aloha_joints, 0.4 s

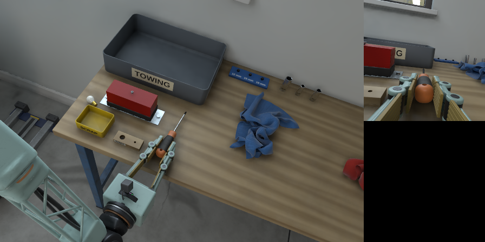R joints 5 79 74 87 86 27, 954 260 28, 8 99 -8, 100 -8 0, 31. Torso joints 167. Camera 1084 -180 825, -12 57 -81, 92 37 12
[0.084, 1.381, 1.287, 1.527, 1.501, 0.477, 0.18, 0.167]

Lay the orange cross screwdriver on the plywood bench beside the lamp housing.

[0.084, 1.387, 1.280, 1.524, 1.499, 0.476, 0.12, 0.167]
